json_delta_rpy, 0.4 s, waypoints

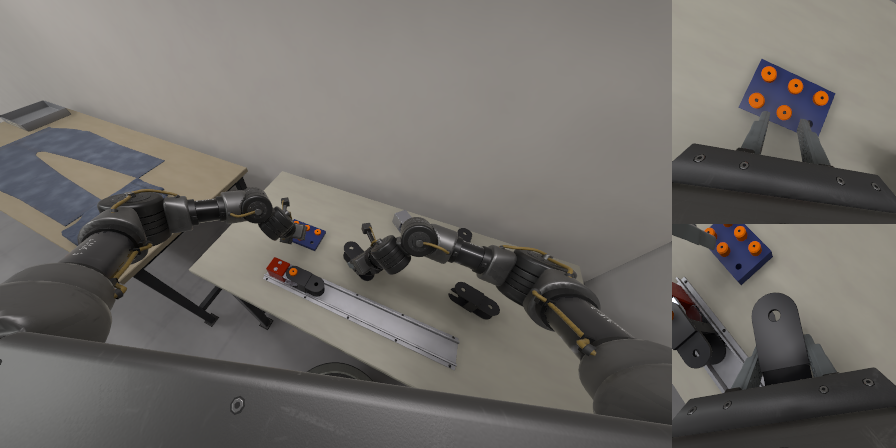R 494 -21 88, 37 33 -87, 67 -74 1, 52. L 585 210 71, 47 -5 -88, -11 -99 0, 40. Base. Camera 125 9 745, 61 7 -79, 12 -99 0

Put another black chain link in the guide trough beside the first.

{"right": {"position": {"x": -86.8, "y": 18.1, "z": 3.3}, "rotation": {"roll": -0.1, "pitch": 0.3, "yaw": 18.6}, "grip": 0.35}, "left": {"position": {"x": 0.0, "y": 0.2, "z": 0.0}}}
